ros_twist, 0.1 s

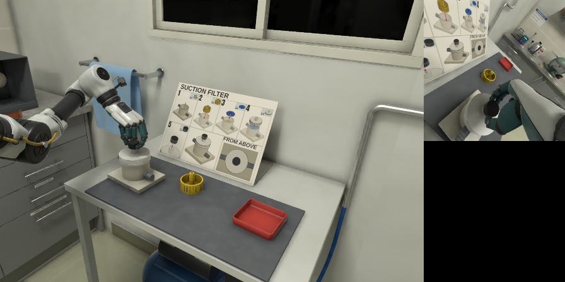R 572 -241 146, 0 0 -100, -14 -99 0, 31, tips 15 22 124, 24 69 126, 6 68 126, -10 40 66, -22 39 59. Base. Camera -233 -650 568, 89 17 -42, 20 -98 4

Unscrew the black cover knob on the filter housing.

twist: {linear: {x: -0.005, y: -0.003, z: 0.001}, angular: {x: 0.00, y: 0.01, z: 0.42}}
gripper: {position: 0.015}
thumb: {thumb_x: 0.004, thumb_y: 0.055, thumb_z: -0.009}
index: {index_x: -0.004, index_y: 0.013, index_z: -0.008}
middle: {middle_x: 0.000, middle_y: 0.000, middle_z: 0.000}
ring: {ring_x: 0.000, ring_y: 0.005, ring_z: -0.010}
little: {little_x: 0.000, little_y: 0.000, little_z: 0.000}
cmd_vel: {linear: {x: 0.000, y: 0.000}, angular: {z: 0.00}}
